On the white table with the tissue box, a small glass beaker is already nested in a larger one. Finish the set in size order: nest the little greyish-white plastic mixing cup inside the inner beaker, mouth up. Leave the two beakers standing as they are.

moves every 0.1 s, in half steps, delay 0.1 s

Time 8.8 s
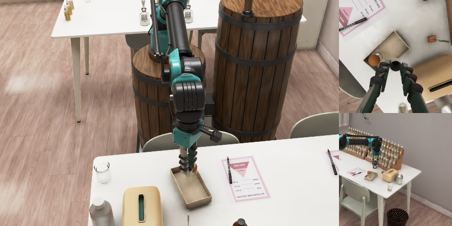C539 R507702430500600500443500418024

R471484508
R443484516
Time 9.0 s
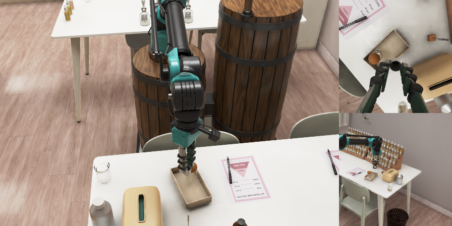C539 R505701431500600500443500418024

R420488523
R404492526
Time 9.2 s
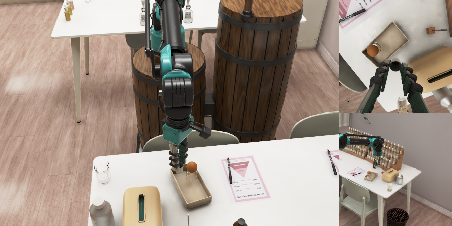C539 R498700433500600500443500418024

R399496528502498501500
R396496529
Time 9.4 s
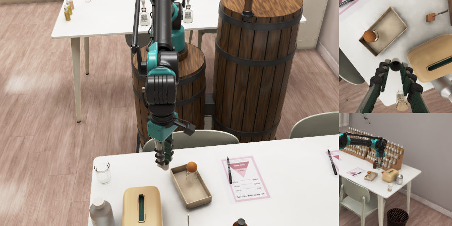C539 R487700436500600500443500418024

R396498529500500500500
R395498531
